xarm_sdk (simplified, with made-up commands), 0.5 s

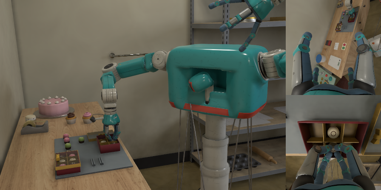R 320 -395 53, 0 0 -100, -99 -16 0, 12, tips 0 -13 123, 13 0 123, 0 12 123, -13 0 123. L 497 255 579, 21 -79 -58, -97 -26 1, 126, tips 0 73 123, 73 0 123, 0 -73 123, -73 0 123. Base. Camera 1335 607 601, -76 -60 -23, -61 79 -3
right.set_servo_cartesian([320.4, -395.2, 52.5, 179.7, 0.1, -81.0])
right.set_gripper_position(80)
right.move_thumb(0.0, -12.8, 123.1)
right.move_index(12.8, 0.0, 123.3)
right.move_middle(0.0, 12.5, 122.8)
right.move_ring(-12.9, 0.0, 123.1)
left.set_servo_cartesian([496.8, 255.2, 578.8, 179.2, -54.5, -74.2])
left.set_gripper_position(850)
left.move_thumb(0.0, 72.7, 123.1)
left.move_index(72.8, 0.0, 123.1)
left.move_middle(0.0, -72.8, 123.1)
left.move_ring(-72.8, 0.0, 123.1)
base.move(0.0, 0.0, 0.0)

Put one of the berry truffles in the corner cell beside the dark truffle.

right.set_servo_cartesian([320.3, -395.0, 62.9, 179.8, 0.0, -81.0])
right.set_gripper_position(85)
right.move_index(13.2, 0.0, 123.4)
right.move_middle(0.0, 13.1, 122.9)
right.move_ring(-12.9, 0.0, 122.7)
left.set_servo_cartesian([496.8, 255.3, 578.8, 179.3, -54.5, -74.3])
base.move(-0.1, 0.0, 0.0)
